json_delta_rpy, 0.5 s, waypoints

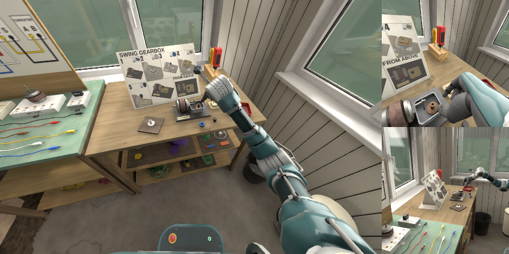R 663 -64 866, 32 40 -86, 80 -60 3, 9, tips 15 30 124, 15 64 126, 6 44 74, -10 40 66, -21 39 60. Base. Camera 131 -2 1272, 65 1 -76, 1 -100 0

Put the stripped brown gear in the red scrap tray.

{"arm": {"position": {"x": 17.7, "y": 22.2, "z": -48.0}, "rotation": {"roll": -0.6, "pitch": -0.6, "yaw": 0.0}, "thumb": {"thumb_x": -0.7, "thumb_y": 1.4, "thumb_z": 0.1}, "index": {"index_x": -0.4, "index_y": -0.4, "index_z": -0.1}, "middle": {"middle_x": -0.1, "middle_y": 0.1, "middle_z": 0.2}, "ring": {"ring_x": -0.1, "ring_y": 0.6, "ring_z": -0.6}, "little": {"little_x": 0.2, "little_y": -0.1, "little_z": 0.1}}, "base": {"forward": -0.3, "left": 0.4, "turn_left": 0.0}}
